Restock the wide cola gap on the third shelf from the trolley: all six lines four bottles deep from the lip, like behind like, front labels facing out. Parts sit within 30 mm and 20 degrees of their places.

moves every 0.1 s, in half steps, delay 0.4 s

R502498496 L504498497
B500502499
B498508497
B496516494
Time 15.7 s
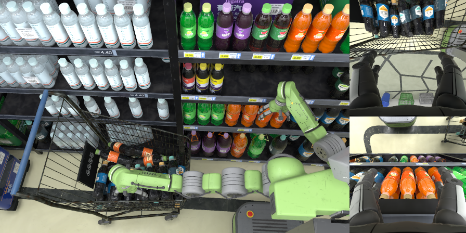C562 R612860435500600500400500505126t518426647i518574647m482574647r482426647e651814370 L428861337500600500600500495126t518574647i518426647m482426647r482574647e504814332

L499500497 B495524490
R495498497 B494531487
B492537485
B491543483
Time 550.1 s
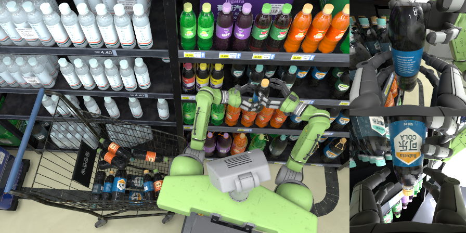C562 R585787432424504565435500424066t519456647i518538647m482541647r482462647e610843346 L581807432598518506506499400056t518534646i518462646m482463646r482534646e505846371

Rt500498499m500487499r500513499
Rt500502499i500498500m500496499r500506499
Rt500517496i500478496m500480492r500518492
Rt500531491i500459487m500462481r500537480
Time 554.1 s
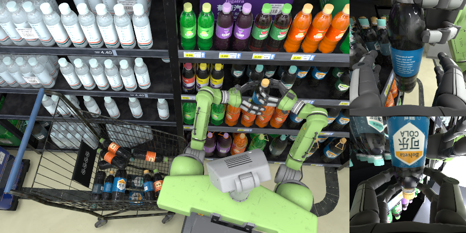C562 R584786432424504565435500424055t519467646i518538646m482523646r482481645e610843347 L581807432598517505506500400126t518573647i518427647m482427647r482573647e505845371

L464494494
L439490494
R499496496 L421486493
R515498498502506501500 L408496494498496501500
R536498497503514503500 L404510497493490502500
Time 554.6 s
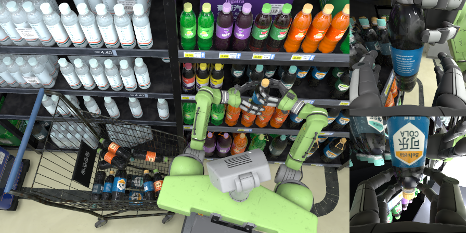C562 R584786432424504565435500424055t519467646i518538646m482523646r482481645e610843347 L580807432598517505506500400126t518573647i518427647m482427647r482573647e504845371

R565498497503526503500 L395526496488486505500
R592496498503534503500 L388536494488482507500
R610496499501540502500 L384542493485478508500
R622498500499546502500 L382542493485476508500
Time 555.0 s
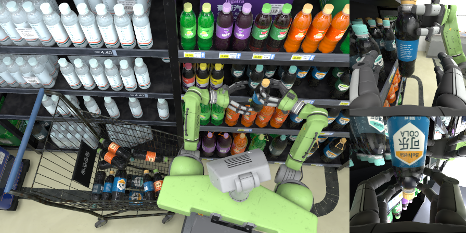C562 R585786433425504566434500425055t519467646i518538646m482523646r482481645e610843346 L564805431598518507507499400126t518573647i518427647m482427647r482573647e498845369

R626502503500552500500 L380542492487474509500
R625506507500554500500 L379540494489474511500
R615510511502552501500t500537484i501448477m500455474r500542475 L379540494489474511500
R604512514504546501500 L379540496491472512500
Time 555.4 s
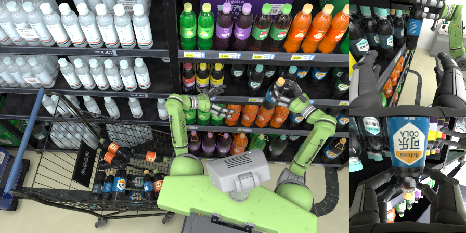C562 R603786433442501581419500442055t519467646i518538646m482523646r482481645e613845342 L541812431596523518521491403126t518573647i518427647m482427647r482573647e491848361

R573510528504532501500 L378542498491470512500
R539504546502518501500 L380542499490470514500
R515498560 L381542497490470514500
R505496566 L381544495491470512500
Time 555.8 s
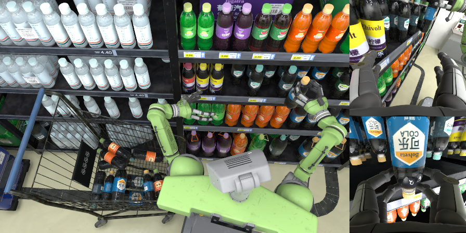C562 R633788436479501598402500479055t519467646i518538646m482523646r482481645e616849337 L513822430588532535542484410126t518573647i518427647m482427647r482573647e485848352

R501496565 L382548491491468512500
R500498560 L385550487488468513500
R500512546 L387554482486468513500
R499532525 L388558478486468513500
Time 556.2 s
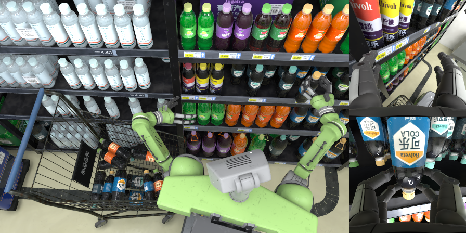C562 R642790446490500599401500490055t519467646i518538646m482523646r482481645e618847344 L488831430575542551561483423126t518573647i518427647m482427647r482573647e482848350

R497544510 L394562471486468515500
R496544499 L396564463483470516500
R497534495 L399564458481470516500
R499524496 L403564453479472515500
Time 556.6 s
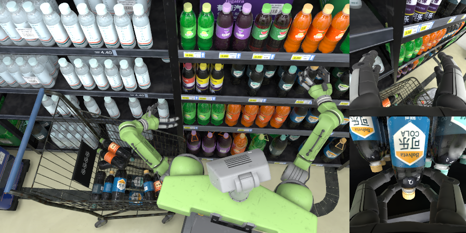C562 R643791457490500600400500490055t519467646i518538646m482523646r482481645e618845348 L467841429561551561576483437126t518573647i518427647m482427647r482573647e479848348

R499512498 L405564445479474515500
L407564439477474515500
L410560436475474514500
Rt499537484i501448476m501455474r501542476 L415558433475476514500
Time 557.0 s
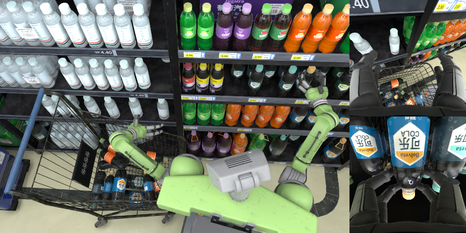C562 R642801459490500600400500490055t519467646i518538646m482523646r482481645e616850346 L442856421540564565590485460126t518573647i518427647m482427647r482573647e476851345

L425552432476478512500
Ri501449477m501455474r501542476 L435544435477480510500
L450532447481486507500
L467522462488490505500
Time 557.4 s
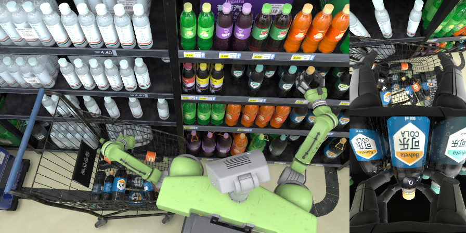C562 R642801458490499599400500490055t519467646i518538646m482523646r482481645e616851346 L423869409522577560597489478126t518573647i518427647m482427647r482573647e473854344

L481510478493494504500
L492504490
L499500496
hold
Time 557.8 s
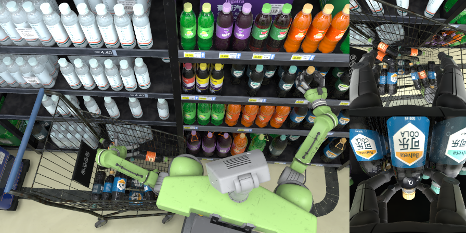C562 R642801459490499599401500490055t519467646i518538646m482523646r482481646e616851346 L411878397512585551599492490126t518573647i518427647m482427647r482573647e470855343

hold
hold
hold
L502498499
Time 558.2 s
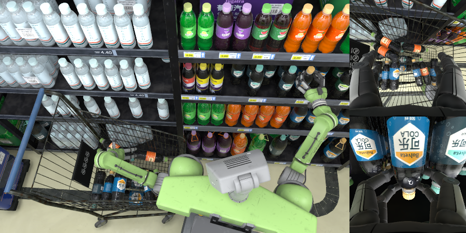C562 R642801459490499599401500490055t519467646i518538646m482523646r482481646e616851346 L408880395509587548600494493126t518573647i518427647m482427647r482573647e470855342

hold
L502498499
Ri501448476m501455474r501541477
hold
R501498498500500500500
hold
hold
R501498496
R499496496
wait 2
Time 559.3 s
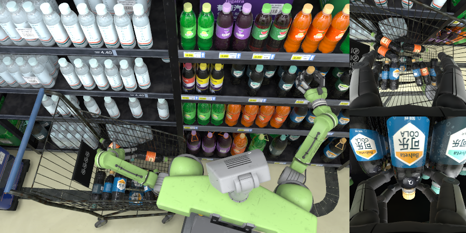C562 R642801459490499599401500490055t519467646i518538646m482523646r482481646e616851346 L408879395509587548600494493126t518573647i518427647m482427647r482573647e470855342

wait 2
R501498498t500522493i501468491m500473489r500525490 L496508499501508504500t500495500i500505500m500504500r500495500
Rt500502500i500497500m500497500r500503500 L490518497502518509500t500490500i500510500m500510500r500490500
Rt500499500i500501500m500501500r500499500 L484530498503530513500t500489500i500511500m500511500r500489500
Rt500499500i500501500 L480540499504538518500t500491499i500510499m500510499r500489499
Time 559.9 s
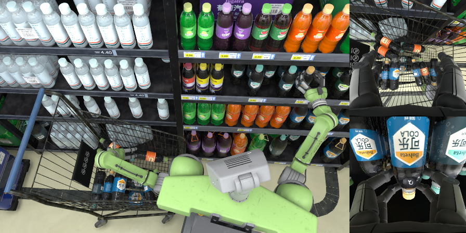C562 R642801459490499599401500490055t519467646i518538646m482523646r482481646e616851346 L408879395509587548600494493126t518573647i518427647m482427647r482573647e470855342

Rt500499500i500501500m500500499r500499499 L477548500502546523500t500494499i500511499m500510499r500489499
Rt500499500i500501500m500501500r500499500 L475552501503550526500t500495500i500511500m500511500r500489500
Rt500496500i500504500m500508500r500491500 L475552501503552528500t500495500i500511500m500511500r500495500
R502500494t499495500i500505500m500513500r500485500 L475552501503552528500t500493500i500506500m500505500r500494500
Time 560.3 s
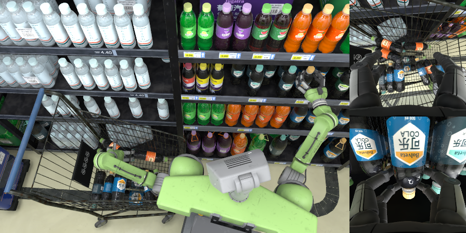C562 R642801459490499599401500490060t519464646i518540646m482526647r482478646e616851346 L406884395510587548597501477107t518562647i518438647m482438647r482562647e468857343

R504502478t500497500i500505500m500510500r500487500 L475550501502552530500t500492500i500504500m500504500r500495500
R507502460t500501500i500505500m500505500 L475550499502552530500t500500501i500506500m500506500r500494500
R503498443t500503501i500504501 L475550499502552530500t500488500i500525497m500525497r500476498
R493494434498500499500i500499500 L476552498505552528500t500498500i500499500m500501500r500499500
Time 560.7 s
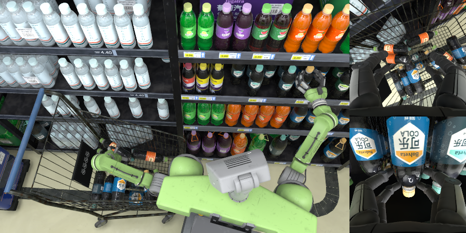C562 R642801459490499599401500490065t519461646i518542646m482530647r482473646e616850346 L401895395511588546581518444087t518554647i518451647m482451647r482551647e464862344

R466500435492496498500t500502500i500495500 L478552498505550528500t500496499i500499500m500499500r500499500
R435510443486492498500i500494500 L477554500504550530500t500502500i500488501m500488501r500511501
R407522462480490497500i500494500 L477554502504552532500r500506500
R393528481476488496500i500495500 L477554500504552530500
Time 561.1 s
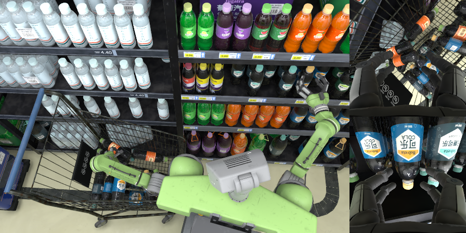C562 R642801450490499600400500490070t519461647i518547647m482537647r482463646e615853342 L395907396510590543549533420062t518545647i518466646m482466646r482536646e461867345

R397528491476488496500i500496500 L478552498504552530500
R409524492478488496500 L478550498504550530500
R434516492484490498500 L480546499505546528500
R456512494490494499500 L482540497503540526500
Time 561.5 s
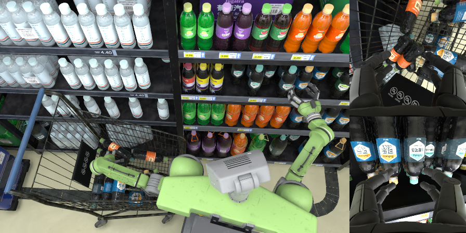C562 R624805440485512598401501484061t519463646i518540646m482537647r482463646e607855334 L389920396508590543504542410075t518546647i518455647m482455647r482545647e458870346

R478506496494496500500 L486528496503530519500
R493502496 L492518498501522513500
L497508497500512506500
hold
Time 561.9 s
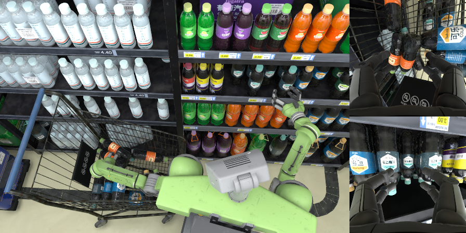C562 R610809439479523595402500479059t519463646i518538647m482537647r482463646e603854334 L385929396505590543470543415075t518546647i518455647m482454647r482546647e456871346

L501498498501500502500
hold
hold
hold
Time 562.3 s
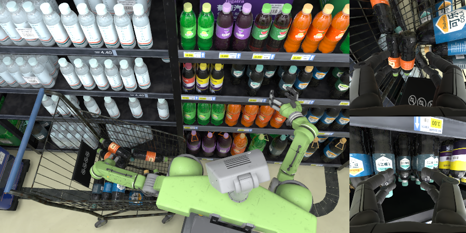C562 R608810439478525594403500478059t519463646i518538647m482537647r482463646e602853334 L383933396504590543455540420075t518546647i518455647m482454647r482546647e454871346

hold
hold
R505500497
hold
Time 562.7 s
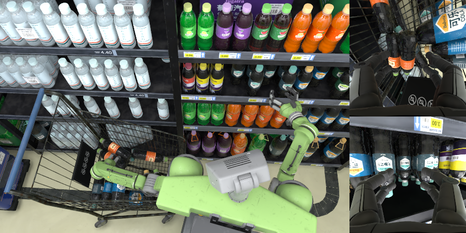C562 R608810439478525594403500477059t519463646i518538647m482537647r482463646e602853334 L383933396503590544455540421075t518546647i518455647m482454647r482546647e455871346

hold
hold
hold
hold
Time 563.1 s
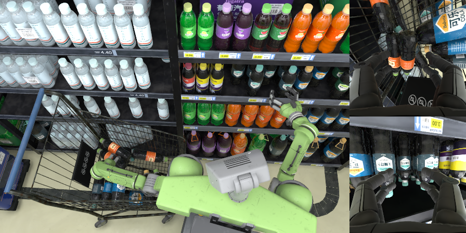C562 R608810439478525594403500477059t519463646i518538647m482537647r482463646e602853334 L383933396503590544455540421075t518546647i518455647m482454647r482546647e455871346

L500514506
L502532515
L504548524
L503556528
L503556526
L504548522
